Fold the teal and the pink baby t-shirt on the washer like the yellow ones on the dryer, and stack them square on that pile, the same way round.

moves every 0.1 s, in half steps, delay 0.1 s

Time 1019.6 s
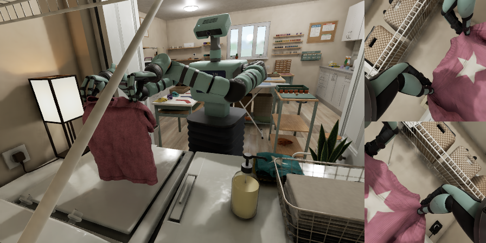C520 R421531393482572433482431430000t513533606i518543606m502540605e438549504 L461531382484579441545559567000t513469606i519458605m503462605e549535420

hold
hold
hold
L504498502
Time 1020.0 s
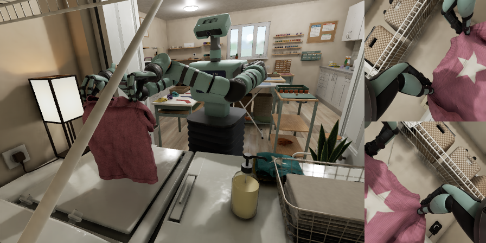C520 R421531393481572433482431430000t513533606i518543606m502540605e438549504 L461530382484579441545559567000t513469606i519458605m503462605e549535420

L502498503
L502498503
hold
hold
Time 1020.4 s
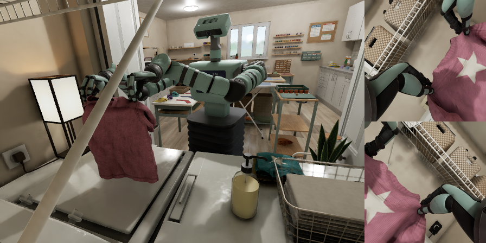C520 R421531393481572433482431430000t513533606i518543606m502540605e438549504 L460531382484579441545559567000t513469606i519458605m503462605e549535420

hold
hold
hold
hold
